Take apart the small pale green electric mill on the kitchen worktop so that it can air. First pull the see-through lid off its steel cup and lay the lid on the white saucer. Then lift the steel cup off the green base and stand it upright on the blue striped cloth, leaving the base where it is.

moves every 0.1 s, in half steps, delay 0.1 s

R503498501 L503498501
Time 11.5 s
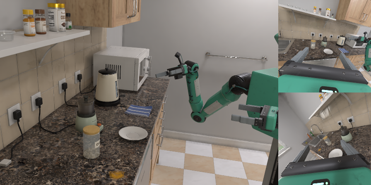C519 R537593589423507437444537574110e610672651 L592590465414507551551500586110e681668423

R503502501 L503504501
R504514499e500516500 L504516499e500518500
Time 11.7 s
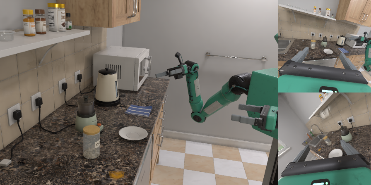C519 R537593589423508437444537574110e610672651 L592590465414507551551500586110e681668423

R504530499e498532501 L504530499e500534500
R502544499e502546499 L502544499e501546502
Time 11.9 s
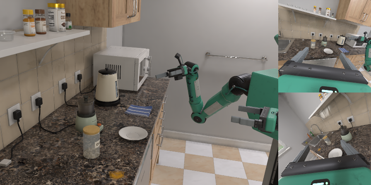C519 R537596589423508437444537574110e610673650 L592592465414507551551500586110e681670423

R502550499e507550495 L502550499e507548503
R503548501e507550495 L504550499e507550503
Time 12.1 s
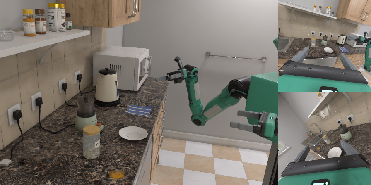C519 R537601589423508437444537574110e611678650 L592597465414507551551500586110e682674423

R504540499e500542500 L504542499e501544502
R503538501e498540501 L503540501e500542500
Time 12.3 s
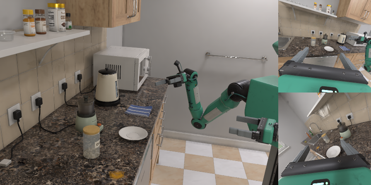C519 R537606589423508437444537574110e611684650 L592603465414507551551500586110e682680423

R503540501e498540501 L503538501e499540498
R503538501e498542501 L503538501e499542498
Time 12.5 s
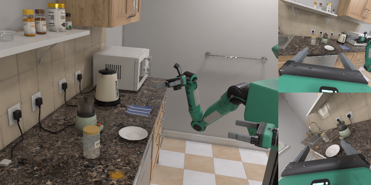C519 R537611589423508437444537574110e611688650 L592607465414507551551500586110e682684423

R504536499e496540501 L503538498e497540499
R504528499e489534505 L502530499e493536497
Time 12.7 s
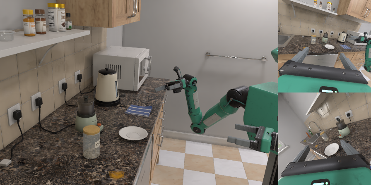C519 R537615589423507437444537574110e611692650 L592611465414507551551500586110e682688423

R502516499e487520506 L503516501e491522497
hold
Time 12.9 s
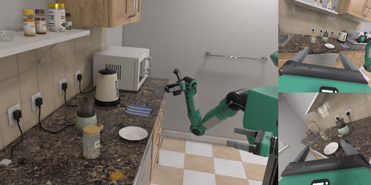C519 R537618589423507437444537574110e611696650 L592614465414507551551500586110e682692423

R503498501 L504498499
hold
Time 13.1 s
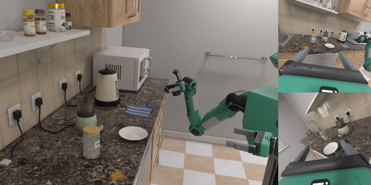C519 R537618589423508437444537574110e609697651 L592615465414507551551500586110e681693423

hold
R491498497503500501500
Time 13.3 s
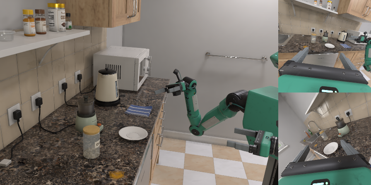C519 R537618589423508437444537574110e610697650 L592614465414507551551500586110e681693423

R475498493506502498500
R454496490511502498500
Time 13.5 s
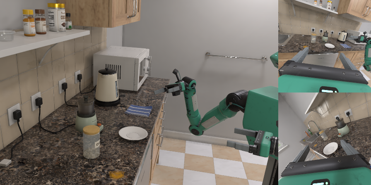C519 R535618588422508437444536574110e609696651 L592614465414507551551500586110e681693423

R438496487515502497500
R421496484517502496500
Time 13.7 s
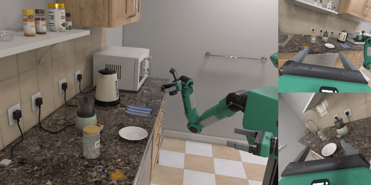C519 R530618587422512438445534576110e606693653 L592615465414507551551500586110e681693423

R409494480519504496500
R401494481521504495500
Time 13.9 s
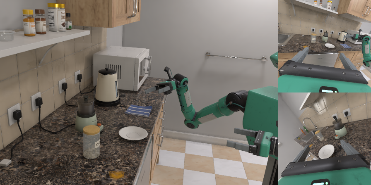C519 R520618586422517440446530579110e601686656 L592615465414507551551500586110e681693423

R401492481523504494500e443392537
R403492482523504494500
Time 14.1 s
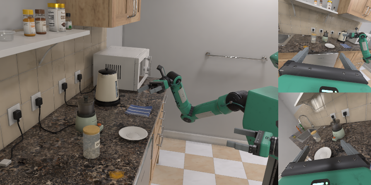C519 R509618583422524442448525582110e594677659 L592615465414507551551500586110e681693423

R405492483522504497500
R422494486518504497500
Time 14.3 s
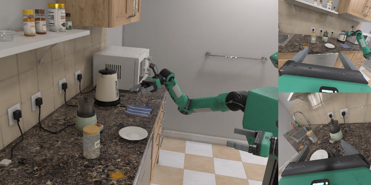C519 R499617581422530446449519584110e589665663 L592615465414507551551500586110e681693423

R440494488513504498500
R452494490511502498500
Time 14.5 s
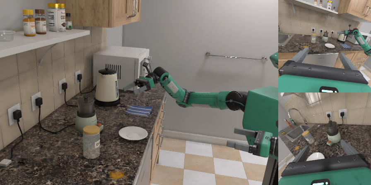C519 R491617580421534449450514586110e585653665 L592615465414507551551500586110e681693423

R454494493511502498500e486396512
R459496497509504499500e483444497
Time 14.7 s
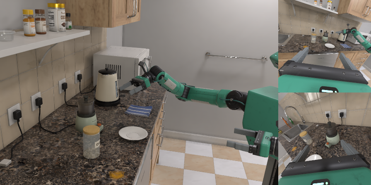C519 R485617579421537451451511587110e583643667 L592615465414507551551500586110e681693423

R466498499507504500500
R467500494506500498500
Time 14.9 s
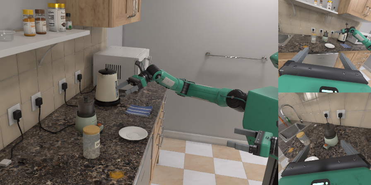C519 R481617579421539453453509588110e581635667 L592614465414507551551500586110e681693423

R467500491508500497500e454552444
R469500490509502499500e457544445
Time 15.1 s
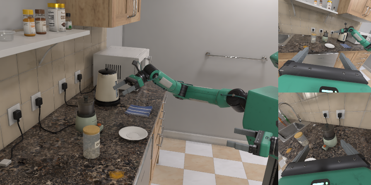C519 R477617578421541454452507588110e578639663 L592615465414507551551500586110e681693423

R460504488509502499500
R437510485511502498500
